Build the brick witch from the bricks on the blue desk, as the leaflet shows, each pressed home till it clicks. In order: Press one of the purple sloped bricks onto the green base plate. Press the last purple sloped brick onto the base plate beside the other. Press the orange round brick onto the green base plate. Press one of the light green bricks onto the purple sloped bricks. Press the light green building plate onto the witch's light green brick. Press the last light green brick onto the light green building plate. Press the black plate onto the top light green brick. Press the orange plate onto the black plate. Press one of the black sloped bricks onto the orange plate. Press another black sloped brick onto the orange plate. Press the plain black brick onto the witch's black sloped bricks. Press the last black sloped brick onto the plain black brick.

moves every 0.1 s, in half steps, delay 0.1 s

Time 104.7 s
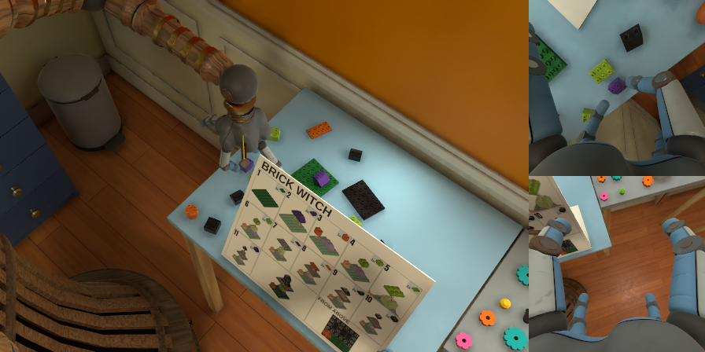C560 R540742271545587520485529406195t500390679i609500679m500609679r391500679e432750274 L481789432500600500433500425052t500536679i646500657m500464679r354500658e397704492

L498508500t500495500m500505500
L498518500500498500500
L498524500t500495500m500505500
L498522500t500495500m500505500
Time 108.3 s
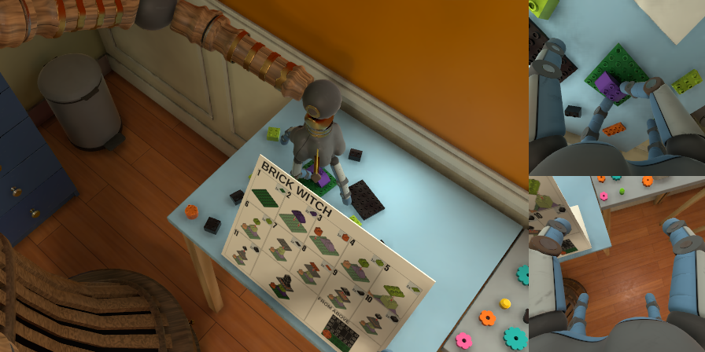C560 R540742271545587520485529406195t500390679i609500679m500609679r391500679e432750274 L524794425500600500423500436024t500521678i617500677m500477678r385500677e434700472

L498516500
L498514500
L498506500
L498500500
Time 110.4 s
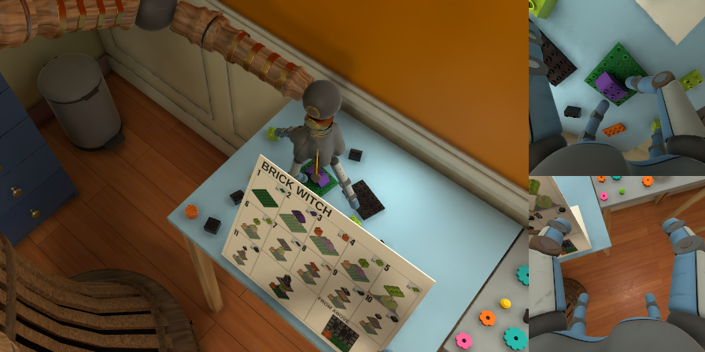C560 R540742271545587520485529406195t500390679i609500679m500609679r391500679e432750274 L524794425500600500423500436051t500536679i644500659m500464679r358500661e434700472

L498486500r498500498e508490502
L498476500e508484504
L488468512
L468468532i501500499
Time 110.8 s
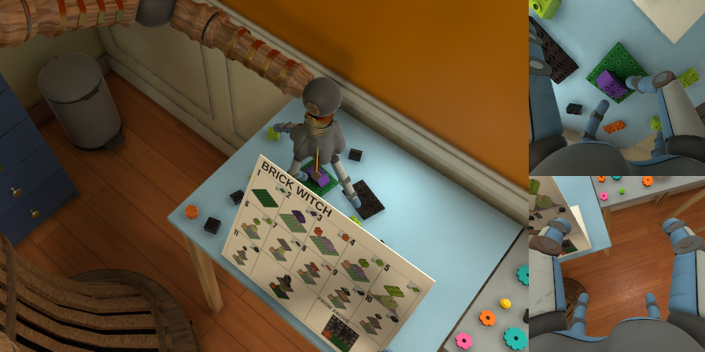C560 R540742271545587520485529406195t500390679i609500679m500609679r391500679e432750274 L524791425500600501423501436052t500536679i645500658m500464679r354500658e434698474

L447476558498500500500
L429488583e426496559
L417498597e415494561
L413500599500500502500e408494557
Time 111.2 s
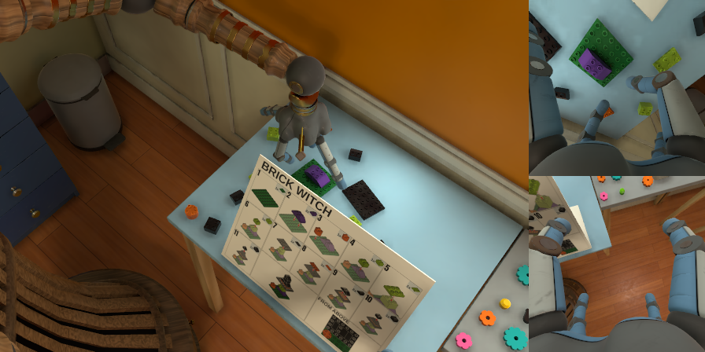C560 R540742271545587520485529406195t500390679i609500679m500609679r391500679e432750274 L514786437501600500423501436052t500536679i645500659m500464679r354500658e422696484

L405498583e404496551
L393498559e398498543
L380500523500506502500e398498535
L376500485500518502500e408496527
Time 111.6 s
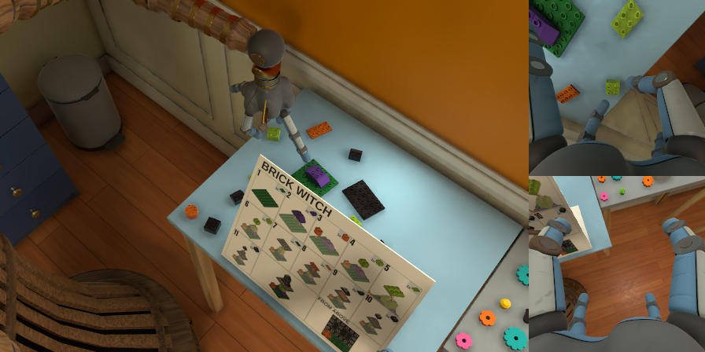C560 R540742271545587520485529406195t500390679i609500679m500609679r391500679e432750274 L493786455501600500423501436052t500536679i644500659m500464679r354500658e398696496

L376498461500538502500e422488523
L378498455500562502500e436470525
L384500445502580502500e460456524
L393500429502592504500e490450522
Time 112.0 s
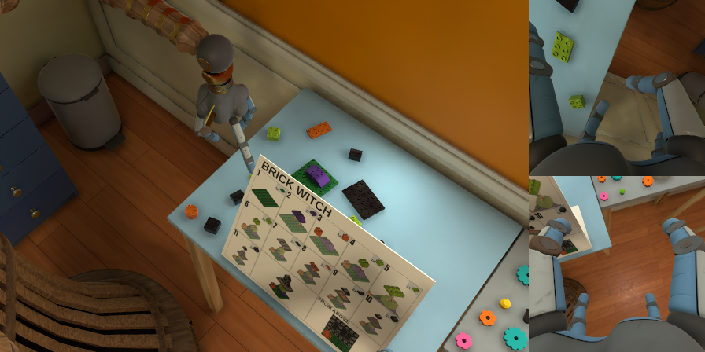C560 R540742271545587520485529406195t500390679i609500679m500609679r391500679e432750274 L463786448501600500405501468052t500536679i644500659m500464679r354500658e376689504

L421498407500598504500e538458512
L457500384500600504500e590472499
L481500370500596502500e628488479
L495498368500586502500e640498465
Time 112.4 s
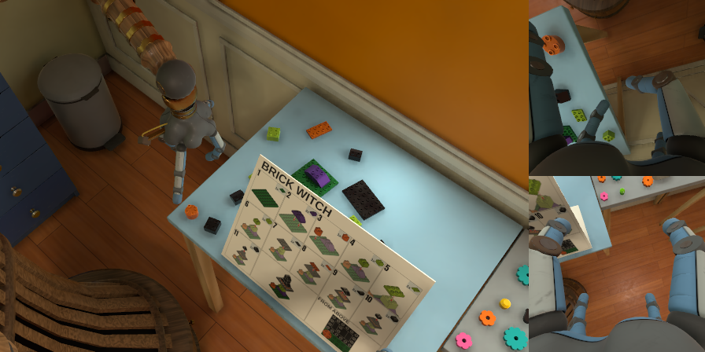C560 R540742271545587519485529406195t500390679i609500679m500609679r391500679e432750274 L448786427501600501409501541052t500536679i644500659m500464679r354500658e391683504

L495500376498566502500e626512453
L495504392498542502500
L495508422500522500500
L496514456500508500500
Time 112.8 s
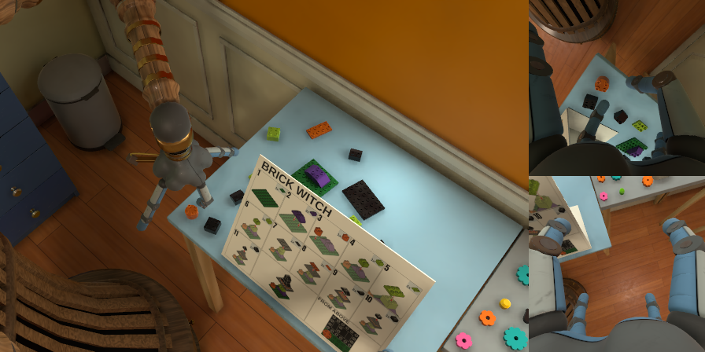C560 R540742271545587519485529406195t500390679i609500679m500609679r391500679e432750274 L448787404500600500433500574052t500536679i644500659m500464679r354500658e410686496

L496512482
L498506496
hold
hold
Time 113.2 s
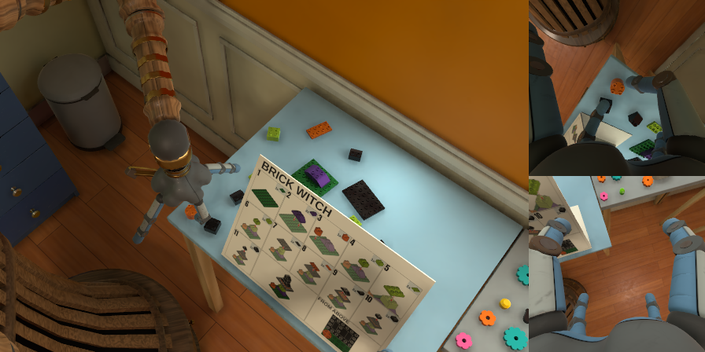C560 R540742271545587520485529406195t500390679i609500679m500609679r391500679e432750274 L447789398500600501436499577052t500536679i644500659m500464679r354500658e415690492

hold
L498510498t500496500m500505500
L498520498
L498522500t500496500m500505500
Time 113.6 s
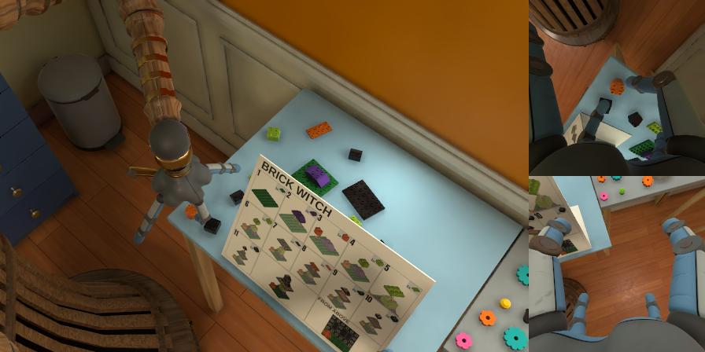C560 R540742271545587520485529406195t500390679i609500679m500609679r391500679e432750274 L448790398500600501436500577050t500535679i644500659m500465679r354500658e415690492

L498520500t500496500m500505500
L498514500t500496500m500505500
L498508500t500496501m500506500
Lt500496501m500506500
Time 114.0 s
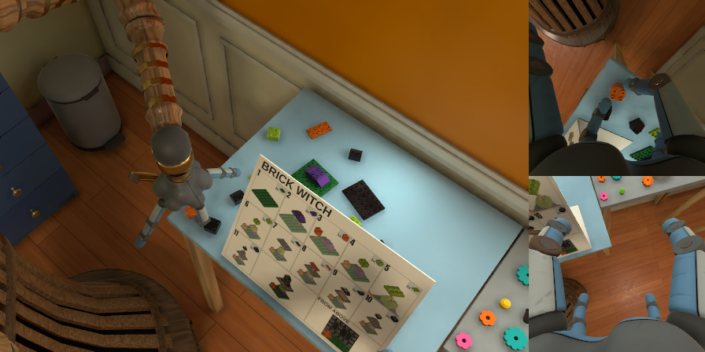C560 R540742271545587520485529406195t500390679i609500679m500609679r391500679e432750274 L447794398500600500436500577038t500529679i644500659m500472679r354500658e414692491

Lt500495500m500506500
Lt500494500m500506500
L498496500t500498499m500503499
L498486498t500489494i499500500m500516491r504500503
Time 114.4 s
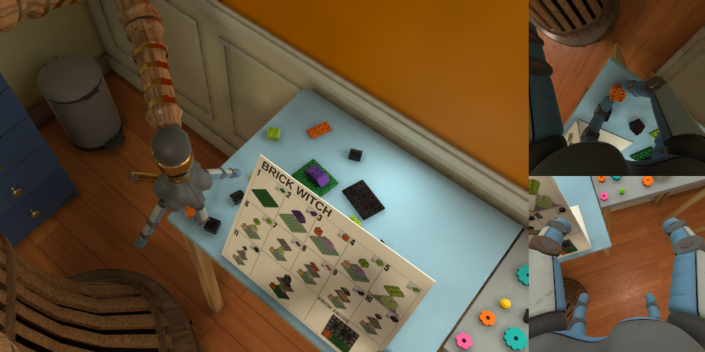C560 R540742271545587520485529406195t500390679i609500679m500609679r391500679e432750274 L447795398500600500436500577028t500525680i644500659m500477680r354500658e414692491

L502474502t500480487i496500503m500530480r507500506
L520466522t500473483i493500506m500537473r508500506
L540466546t500474484i494500505r508500506
L557478566i495500504m500537474r508500506
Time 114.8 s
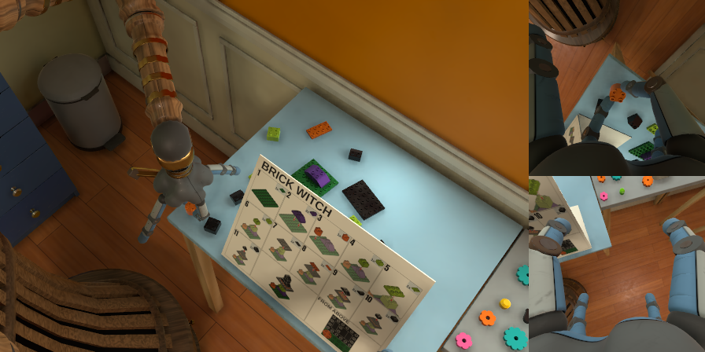C560 R540742271545587520485529406195t500390679i609500679m500609679r391500679e432750274 L451789401500600501436500577024t500523678i636500666m500479678r362500664e414687494

L569492579i495500503r508500505
L573498585i496500503r508500505e492456520
L577498583500502498500i498500501r508500505e498460514
L585496573500512498500r508500505e514466504
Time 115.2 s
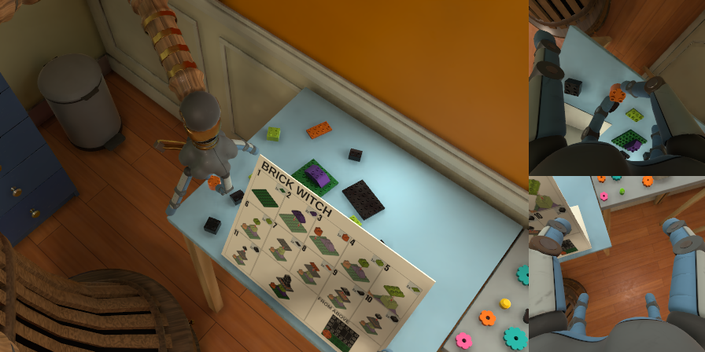C560 R540742271545587520485529406195t500390679i609500679m500609679r391500679e432750274 L464788416499600500436499577024t500523678i628500672m500479678r370500669e412679498

L592494555500522500500r509500505e536466494
L602490525500534500500r508500504
L608486495500542498500
L608484475502544498500r504500502
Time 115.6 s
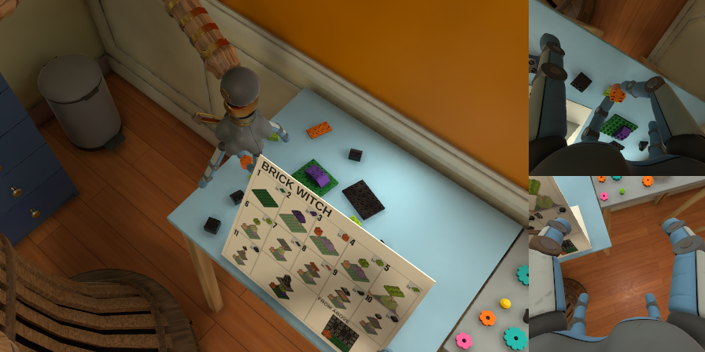C560 R540742271545587519485529406195t500390679i609500679m500609679r391500679e432750274 L487786428499600499453500588024t500523678i624500674m500479678r381500676e423671494

L604488469502542498500e585490443
L592500469500534498500e574500443
L572514475500524498500e556512450
L538524488500512498500
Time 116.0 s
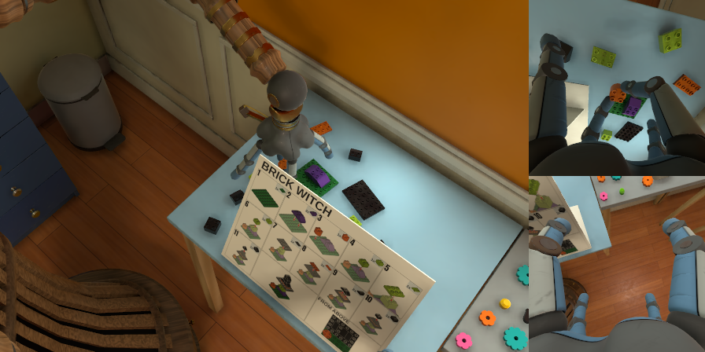C560 R540742271545587519485529406195t500390679i609500679m500609679r391500679e432750274 L507785423499600500478500598024t500523678i624500674m500479678r384500677e436670485

L510526498
L496516502
hold
L496500500
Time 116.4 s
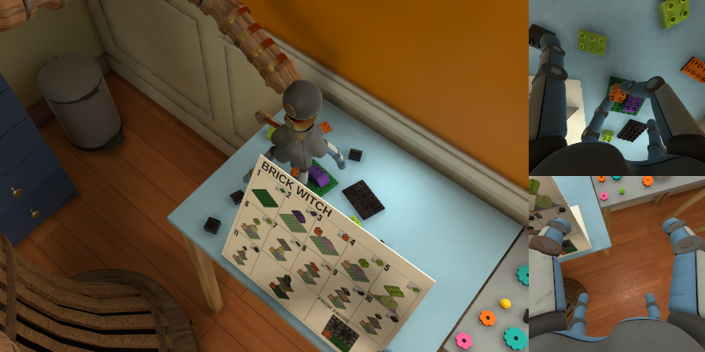C560 R540742271545587520485529406195t500390679i609500679m500609679r391500679e432750274 L513790421499600500483500599024t500523678i624500674m500479678r384500677e440673481

hold
hold
hold
L494506496502500498500
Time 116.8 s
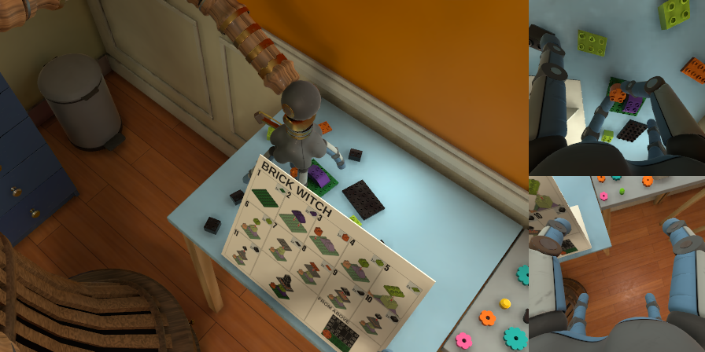C560 R540742271545587520485529406195t500390679i609500679m500609679r391500679e432750274 L513790421500600500483500599024t500523678i624500674m500479678r384500677e440673481

L492512494
L494510496
L498506500500498500500
L498506500
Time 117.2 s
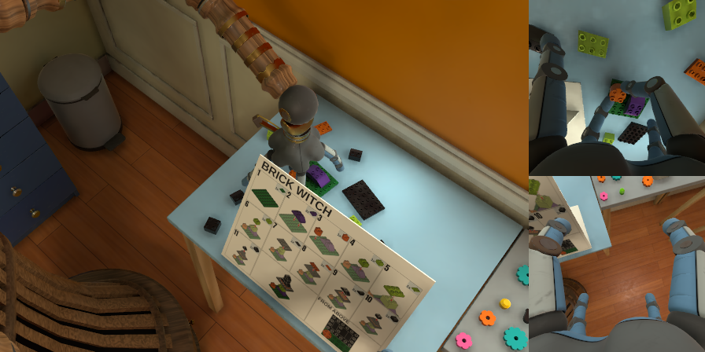C560 R540742271545587520485529406195t500390679i609500679m500609679r391500679e432750274 L512792421500600501483499598024t500523678i624500674m500479678r384500677e440675480

L498506498500500500500
L498508500
L498510500
L498514500
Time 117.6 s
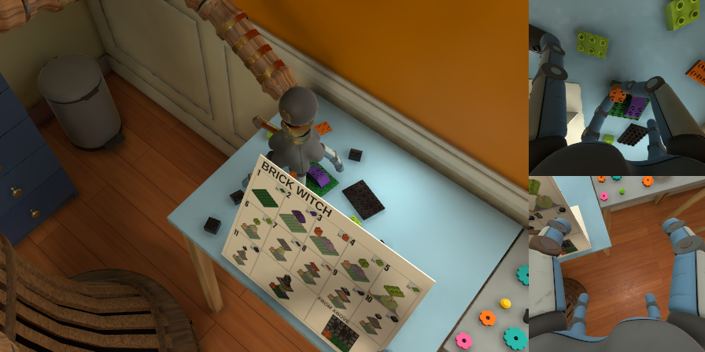C560 R540742271545587520485529406195t500390679i609500679m500609679r391500679e432750274 L512793421500600501483499598024t500523678i624500674m500479678r384500677e440676480

L498518500
L498514500
L498512500
L498506500
L498500500
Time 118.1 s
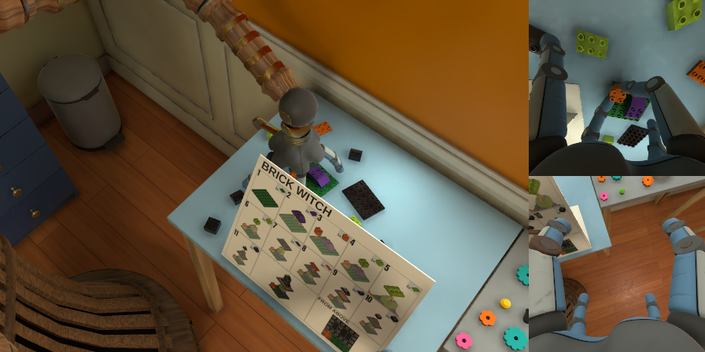C560 R540742271545587520485529406195t500390679i609500679m500609679r391500679e432750274 L512794421500600501482499598024t500523678i624500674m500479678r384500677e440676480

L498498500
hold
hold
Lt500486493i503500498m500520489
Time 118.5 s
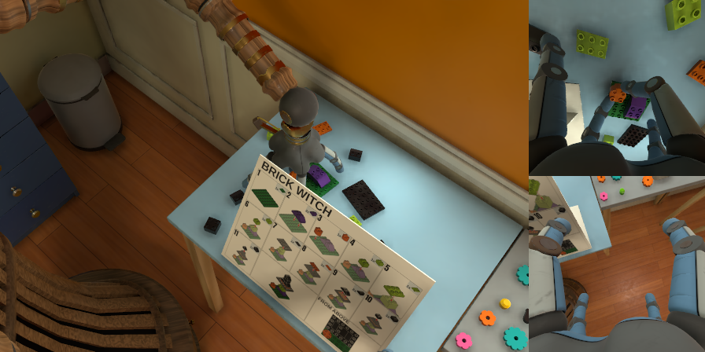C560 R540742271545587520485529406195t500390679i609500679m500609679r391500679e432750274 L512794421500600501483499598024t500523678i624500674m500479678r384500677e440676480

Lt500501500i501500500m500501500
Lm500499500
Lt500501500m500499500
Lt500501499i500500501m500499499
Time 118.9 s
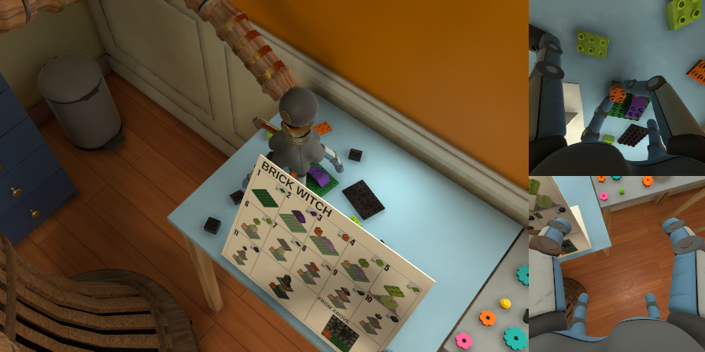C560 R540742271545587520485529406195t500390679i609500679m500609679r391500679e432750274 L512794421500600501483499598029t500526679i624500674m500477679r384500677e440676480

Lt500502499m500497499r498500499
Lt500509500i510500493m500489500r485500492
Lt500511500i510500493m500486500r483500491
Lt500507501i515500489m500490501r480500488
Li511500491m500496500r485500489
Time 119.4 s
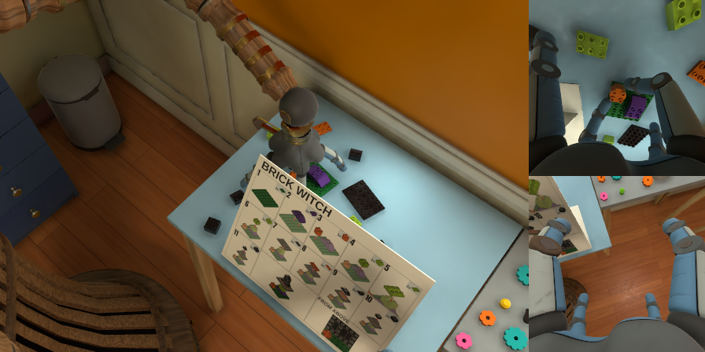C560 R540742271545587520485529406195t500390679i609500679m500609679r391500679e432750274 L512794421500600501483499598050t500535678i633500668m500466678r370500670e440676480

Li510500491r489500491
Li507500494r493500494
L498494500
L498490500m500500501r497500498
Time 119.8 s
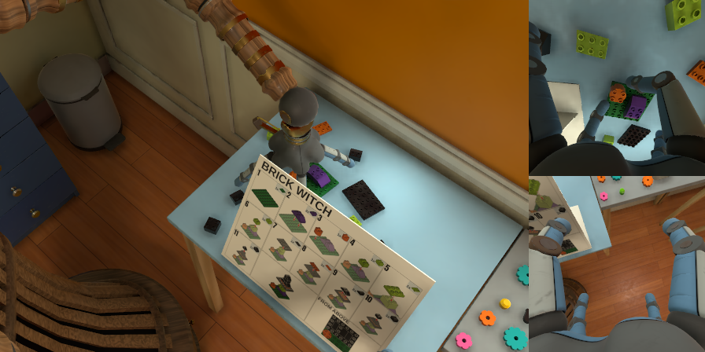C560 R540742271545587520485529406195t500390679i609500679m500609679r391500679e432750274 L512794421500600501483499598052t500536679i645500658m500464678r356500659e440676480

L498484498e508486498
L498474498e508480500
L490468518500504500500
L478470552500512500500
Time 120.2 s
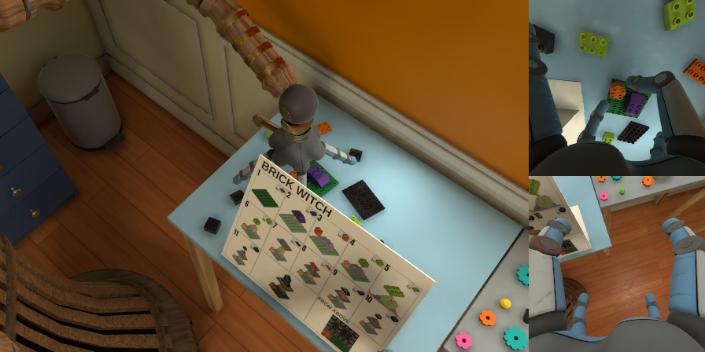C560 R540742271545587520485529406195t500390679i609500679m500609679r391500679e432750274 L512790421500600501483499599052t500536679i646500658m500464679r355500659e439672482

L467478584500524500500r498500498
L457490608498536502500e440474553
L455498614498540502500e436476551
L459502606500534500500e440484543
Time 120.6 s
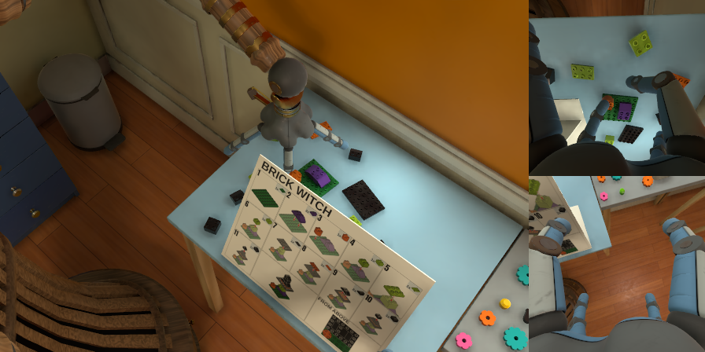C560 R540742271545587520485529406195t500390679i609500679m500609679r391500679e432750274 L506786437500600500500500600052t500536679i646500658m500464679r356500659e430667491

L469508578500520500500r497500497e458494526
L480514544500508500500
L492514518
L496506506
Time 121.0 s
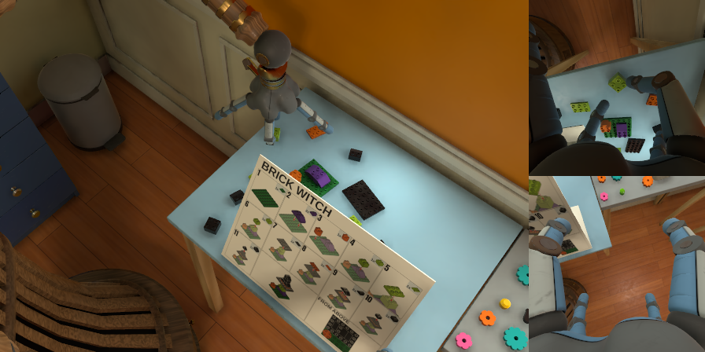C560 R540742271545587520485529406195t500390679i609500679m500609679r391500679e432750274 L499789456500600499518501598052t500536679i646500658m500464679r356500660e418666498

hold
hold
hold
hold
L498508498t500496500m500504500r498500498
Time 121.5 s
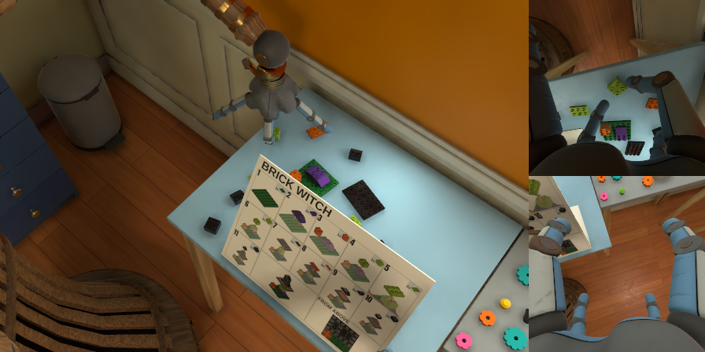C560 R540742271545587520485529406195t500390679i609500679m500609679r391500679e432750274 L499789456500600500518500598052t500536679i646500658m500464679r356500660e418665498

L498520498t500494500m500506500
L498524498t500494500m500506500
L500520498t500494500m500506500
L500514498t500494500m500506500
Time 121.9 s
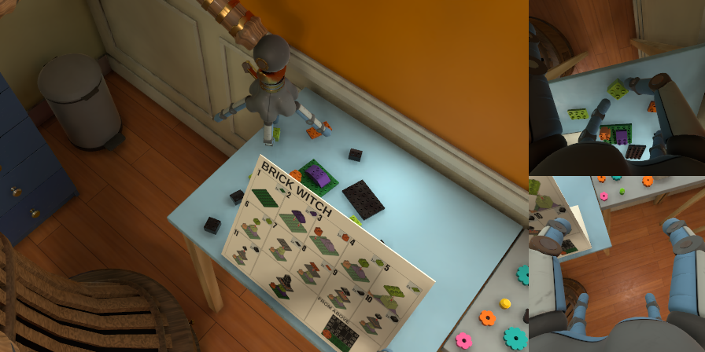C560 R540742271545587520485529406195t500390679i609500679m500609679r391500679e432750274 L499793456500600500518500598040t500530679i646500658m500470679r357500661e419669497

L498506498t500494500m500506500
Lt500494499m500506499
Lt500494499m500507499
Lt500495497m500509496
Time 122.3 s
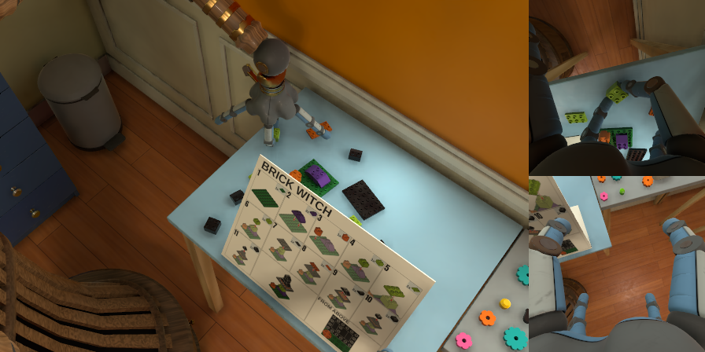C560 R540742271545587520485529406195t500390679i609500679m500609679r391500679e432750274 L499795456500600500518500598028t500523679i646500658m500475680r357500661e419670497

L500496498t500486492i494500505m500523487r501500500
L500486498t500477485i493500506m500535476r504500503
L500470496500502500500t500474484i492500506m500537474r507500505
L510450486500512500500i492500506r505500504e518468498
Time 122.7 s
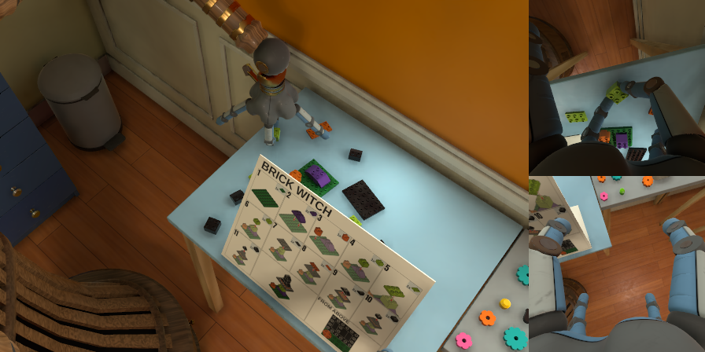C560 R540742271545587520485529406195t500390679i609500679m500609679r391500679e432750274 L499794456500600500518500598025t500522678i641500661m500477679r362500665e419669497

L524440468500524500500i492500506r503500502
L545456442502540502500i492500505r501500501
L565480417502556502500i492500505
L573496407500562500500i492500505r503500502e587508435
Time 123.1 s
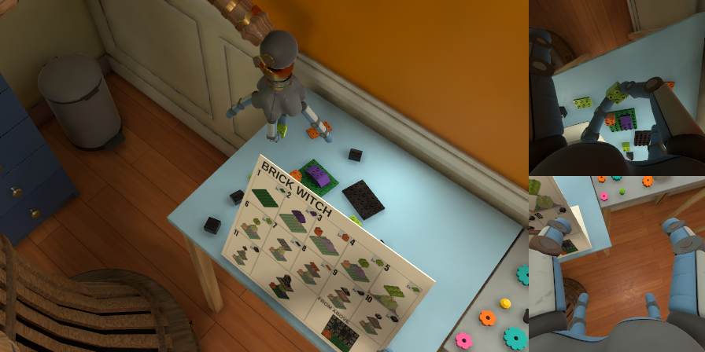C560 R540742271546587519485529406195t500390679i609500679m500609679r391500679e432751274 L506783447500600500541500591025t500522678i630500669m500477679r369500670e430663492

L573498409500560500500i492500505r502500501e585508429
L565498415500548500500i491500505e573512431
L555502426500534498500i494500503r501500501e559516437
L538506450500518498500i496500502r504500502e540516454
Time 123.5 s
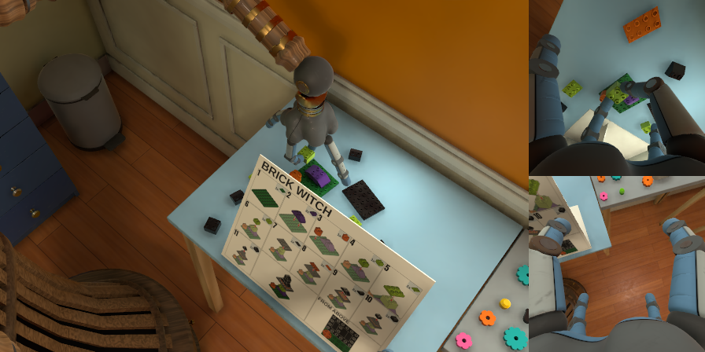C560 R540742271545587520485529406195t500390679i609500679m500609679r391500679e432750274 L522783428499600500574501568025t500522678i620500675m500477679r372500671e446665477

L520510474500506498500i497500501r503500502e524514470
L506506490
Li498500501r502500501
Lr501500500
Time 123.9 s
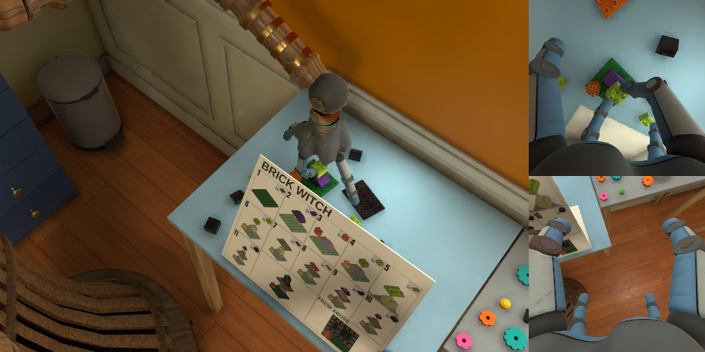C560 R540742271545587520485529406195t500390679i609500679m500609679r391500679e432750274 L526785422500600500577500563025t500522678i616500677m500477679r374500673e449666474

L498498502
Lr502500501
Lr504500502
L498502500
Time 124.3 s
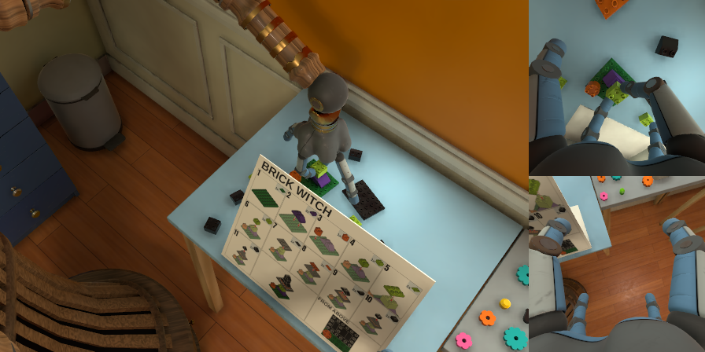C560 R540742271545587520485529406195t500390679i609500679m500609679r391500679e432750274 L526785422500600500577500563025t500522678i616500677m500477679r376500674e449666474

L498510502
L498512502m501537474r502500501
L498508502
L498506500
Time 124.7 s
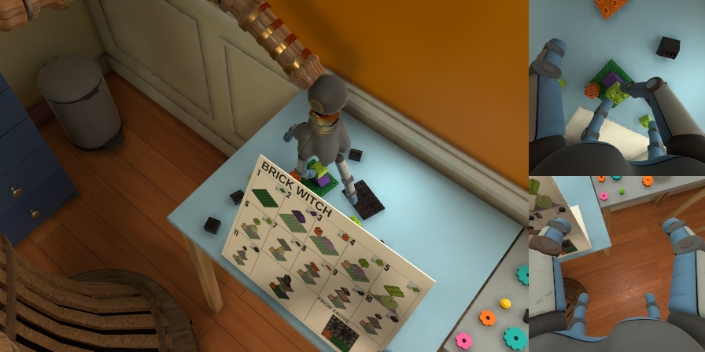C560 R540742271545587520485529406195t500390679i609500679m500609679r391500679e432750274 L526787422500600500577500564025t500522678i616500677m500477679r380500675e449668473

L498506500
L498506500
L498508500
L498512500
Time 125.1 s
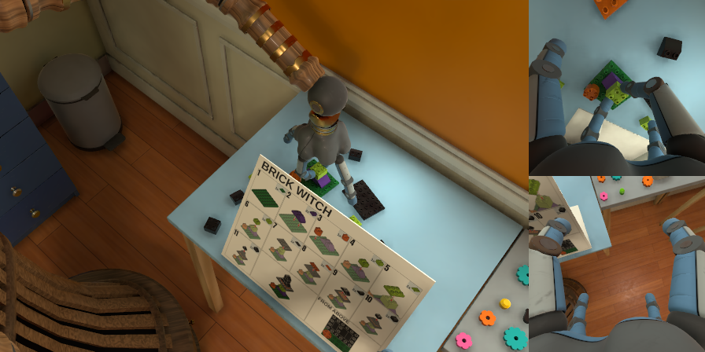C560 R540742271545587520485529406195t500390679i609500679m500609679r391500679e432750274 L526788423500600500577500564024t500522678i616500677m500478678r381500676e449669473

L496516500
L496514500
L496514500
L498510500
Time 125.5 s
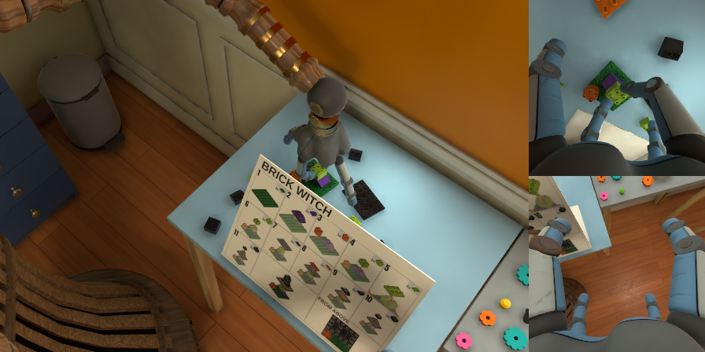C560 R540742271545587520485529406195t500390679i609500679m500609679r391500679e432750274 L526789423500600500577500564024t500522678i616500677m500478678r381500676e449670473

L498502500
L496498500
hold
hold
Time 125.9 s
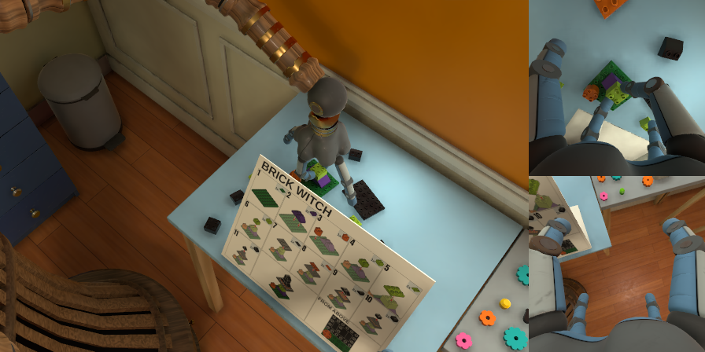C560 R540742271545587520485529406195t500390679i609500679m500609679r391500679e432750274 L526789423500600500577500564024t500522678i616500677m500478678r381500676e449669473

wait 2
Lt500487493m500520489
Lt500500499m500501500
Lt500501500m500499500
Lt500501500m500499500
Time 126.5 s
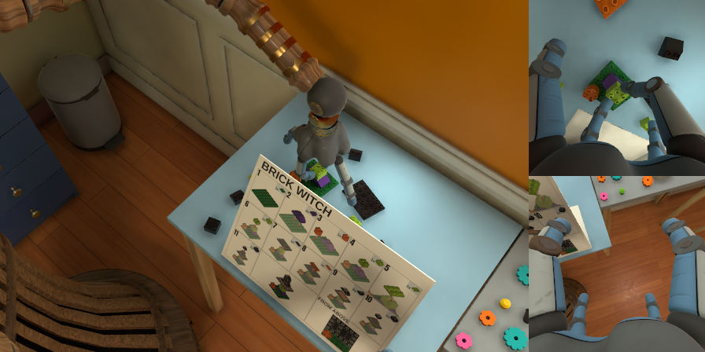C560 R540742271545587520485529406195t500390679i609500679m500609679r391500679e432750274 L526789422500600500577500564027t500524678i616500677m500476679r381500676e449669473

Lt500501500m500499500
Lt500502500m500498500
Lt500509500i512500493m500491500r489500494
Lt500512500i517500491m500488500r484500490
Lt500508500i520500488m500491500r484500490
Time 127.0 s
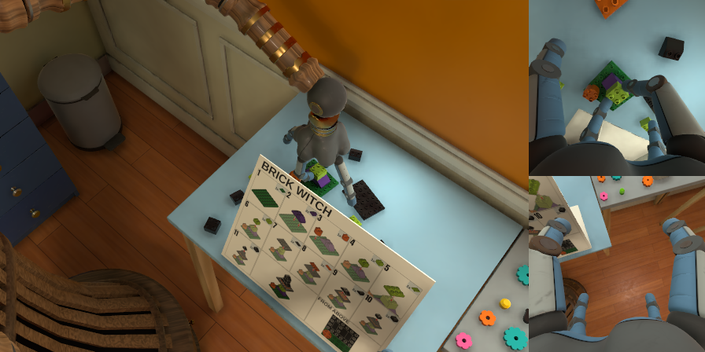C560 R540742271545587520485529406195t500390679i609500679m500609679r391500679e432750274 L526789423500600500577500564035t500528679i618500676m500473679r378500675e449669473

Li516500489m500496500r487500490
Li512500491r489500491
Li508500493r495500496
Li505500496r497500497
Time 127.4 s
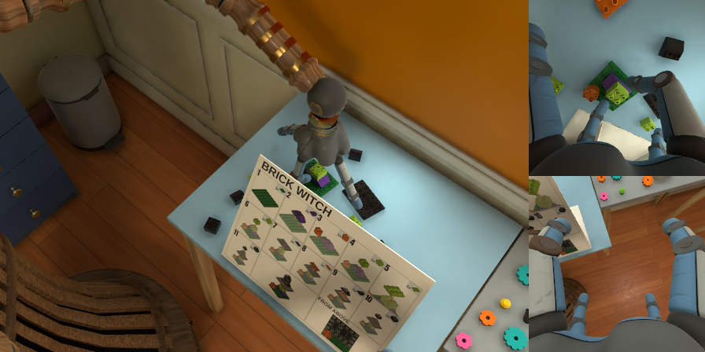C560 R540742271545587520485529406195t500390679i609500679m500609679r391500679e432750274 L526789423500600500577500564052t500536679i642500661m500464679r361500664e449669473

Lr495500496
L500496500r495500496
L500494500
L498486500
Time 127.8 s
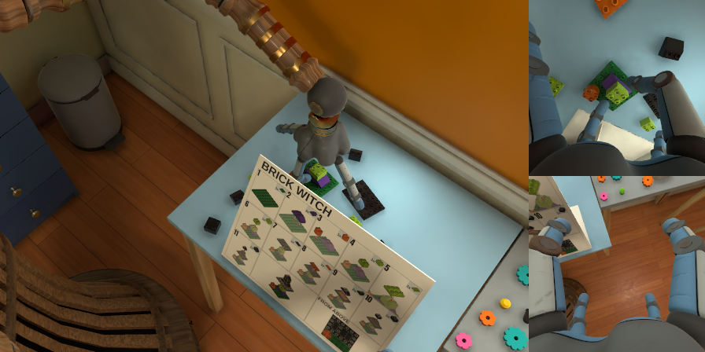C560 R540742271545587520485529406195t500390679i609500679m500609679r391500679e432750274 L526789423500600500577500564052t500536679i646500658m500464679r355500659e449669473

L496476500r499500499
L498458500r498500498e504474504
L498438500e502464508
L498440500e502468506
